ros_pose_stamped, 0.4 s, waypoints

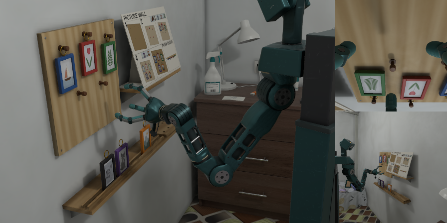R 494 334 1048, 89 42 17, -45 75 49, 107, tips 0 -62 153, 53 31 153, -53 31 152. Base. Camera -629 1132 1473, 71 -63 -32, -67 -74 -4
pose: {position: {x: 0.4936, y: 0.3341, z: 1.0480}, orientation: {x: 0.026, y: 0.643, z: 0.355, w: 0.678}}
gripper: {position: 0.1065}
thumb: {thumb_x: 0.0000, thumb_y: -0.0619, thumb_z: 0.1526}
index: {index_x: 0.0532, index_y: 0.0307, index_z: 0.1527}
middle: {middle_x: -0.0532, middle_y: 0.0307, middle_z: 0.1523}
base: {forward: 0.0000, left: 0.0000, turn_left: 0.000}

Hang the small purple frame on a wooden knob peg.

pose: {position: {x: 0.4699, y: 0.3363, z: 0.8896}, orientation: {x: 0.026, y: 0.644, z: 0.354, w: 0.678}}
thumb: {thumb_x: 0.0000, thumb_y: -0.0617, thumb_z: 0.1526}
index: {index_x: 0.0529, index_y: 0.0310, index_z: 0.1527}
middle: {middle_x: -0.0535, middle_y: 0.0307, middle_z: 0.1523}
